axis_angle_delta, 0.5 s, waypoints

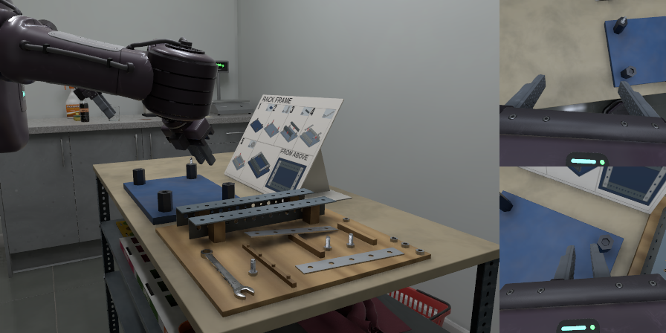R 511 18 125, 55 29 -78, 47 -88 0, 22. L 358 433 217, 56 -11 -82, -20 -98 0, 110. Base. Camera 162 -903 309, 45 87 -20, 89 -46 -1

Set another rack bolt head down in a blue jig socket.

right position: -1.6 -18.9 -0.2; rotation: -0.02 0.10 -0.99 19.8
left position: 0.0 0.0 0.0; rotation: 0.95 0.03 0.30 0.1
base: 0.0 0.0 0.0
